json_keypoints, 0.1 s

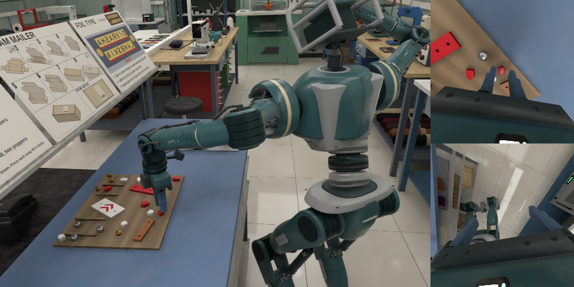R 312 -310 321, 0 0 -100, 0 -100 0, 110. L 73 589 43, -1 0 -100, -100 -5 1, 28. Base. Camera -787 800 646, 82 -38 -43, -44 -90 -5
{"right": {"points": [312.0, -310.6, 441.3, 312.1, -245.3, 321.5, 312.0, -375.3, 321.1]}, "left": {"points": [73.9, 589.0, 162.8, 48.9, 587.3, 43.1, 96.6, 589.7, 42.6]}, "base": [0.0, 0.0, 0.000]}

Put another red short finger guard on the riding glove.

{"right": {"points": [312.0, -310.5, 441.3, 312.1, -245.2, 321.5, 312.0, -375.2, 321.2]}, "left": {"points": [74.2, 592.0, 157.8, 49.3, 590.3, 38.1, 97.0, 592.8, 37.6]}, "base": [-0.2, 0.1, 0.000]}
